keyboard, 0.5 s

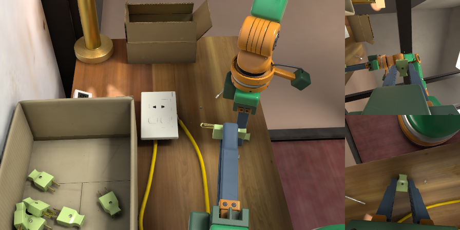R 136 630 507, 0 100 -2, -25 -1 -97, 25. L 74 414 321, 9 -19 98, 0 -98 -19, 25. Camera 642, 1 75 66, 100 -1 0

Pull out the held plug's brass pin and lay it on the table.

R> s1 z11 L> x25
